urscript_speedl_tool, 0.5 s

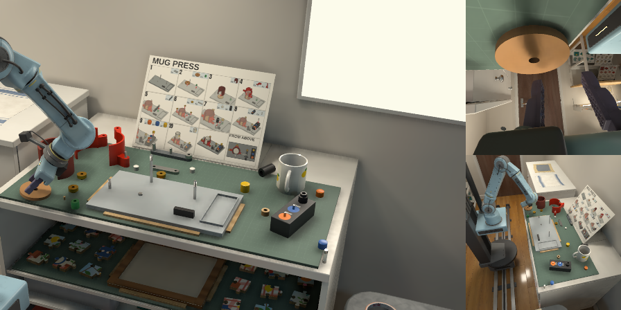R -493 842 1424, -66 75 -1, 8 6 -99, 43. Base. Camera 1762, 2 46 89, 100 -5 0

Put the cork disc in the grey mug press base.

speedl(in_tool([0.033, 0.001, 0.029, 0.01, 0.03, 0.00]), a=5)
rq_move(103)
set_base([0.000, 0.000, 0.000])
